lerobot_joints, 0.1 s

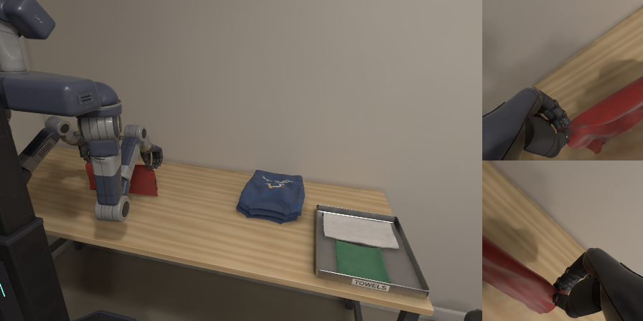R joints -30 7 19 119 -5 -85 2, 449 -132 174, 7 0 -100, 99 11 7, 0, tips 14 35 125, 22 48 125, 4 49 125, -13 47 122, -28 49 109. L joints 36 2 -49 125 -11 -88 16, 420 164 176, 6 1 -100, -99 -10 -6, 1, tips 15 -41 122, 21 -57 124, 4 -58 124, -12 -55 121, -28 -57 109. Torso joints 680. Base. Camera -624 -799 734, 90 20 -40, 24 -97 4
{"right_j1.pos": -29.6, "right_j2.pos": 7.1, "right_j3.pos": 19.1, "right_j4.pos": 119.3, "right_j5.pos": -4.9, "right_j6.pos": -84.9, "right_j7.pos": 2.2, "right_grip.pos": 0, "right_thumb_x.pos": 14.1, "right_thumb_y.pos": 34.9, "right_thumb_z.pos": 124.6, "right_index_x.pos": 21.8, "right_index_y.pos": 48.5, "right_index_z.pos": 125.1, "right_middle_x.pos": 4.3, "right_middle_y.pos": 49.3, "right_middle_z.pos": 125.2, "right_ring_x.pos": -12.7, "right_ring_y.pos": 47.2, "right_ring_z.pos": 121.8, "right_little_x.pos": -27.9, "right_little_y.pos": 49.2, "right_little_z.pos": 109.2, "left_j1.pos": 36.3, "left_j2.pos": 2.3, "left_j3.pos": -49.1, "left_j4.pos": 125.4, "left_j5.pos": -10.7, "left_j6.pos": -88.2, "left_j7.pos": 15.8, "left_grip.pos": 1, "left_thumb_x.pos": 15.4, "left_thumb_y.pos": -41.4, "left_thumb_z.pos": 121.6, "left_index_x.pos": 20.9, "left_index_y.pos": -56.5, "left_index_z.pos": 123.9, "left_middle_x.pos": 4.1, "left_middle_y.pos": -57.9, "left_middle_z.pos": 124.1, "left_ring_x.pos": -12.4, "left_ring_y.pos": -55.1, "left_ring_z.pos": 121.5, "left_little_x.pos": -28.0, "left_little_y.pos": -56.9, "left_little_z.pos": 108.9, "t1.pos": 680.1, "forward.pos": 0.0, "left.pos": 0.0, "turn_left.pos": 0.0}

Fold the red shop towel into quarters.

{"right_j1.pos": -31.0, "right_j2.pos": 3.8, "right_j3.pos": 17.9, "right_j4.pos": 125.6, "right_j5.pos": -7.5, "right_j6.pos": -87.4, "right_j7.pos": 6.5, "right_grip.pos": 0, "right_thumb_x.pos": 15.7, "right_thumb_y.pos": 47.8, "right_thumb_z.pos": 120.6, "right_index_x.pos": 19.8, "right_index_y.pos": 40.6, "right_index_z.pos": 122.4, "right_middle_x.pos": 4.5, "right_middle_y.pos": 46.5, "right_middle_z.pos": 123.8, "right_ring_x.pos": -12.7, "right_ring_y.pos": 47.2, "right_ring_z.pos": 121.8, "right_little_x.pos": -27.5, "right_little_y.pos": 49.7, "right_little_z.pos": 109.2, "left_j1.pos": 36.6, "left_j2.pos": 0.6, "left_j3.pos": -48.7, "left_j4.pos": 129.5, "left_j5.pos": -9.7, "left_j6.pos": -89.5, "left_j7.pos": 12.1, "left_grip.pos": 0, "left_thumb_x.pos": 15.5, "left_thumb_y.pos": -43.7, "left_thumb_z.pos": 120.8, "left_index_x.pos": 20.7, "left_index_y.pos": -55.8, "left_index_z.pos": 123.9, "left_middle_x.pos": 4.1, "left_middle_y.pos": -58.2, "left_middle_z.pos": 124.0, "left_ring_x.pos": -12.4, "left_ring_y.pos": -55.5, "left_ring_z.pos": 121.5, "left_little_x.pos": -27.9, "left_little_y.pos": -57.4, "left_little_z.pos": 108.9, "t1.pos": 680.1, "forward.pos": 0.0, "left.pos": -0.2, "turn_left.pos": 0.0}
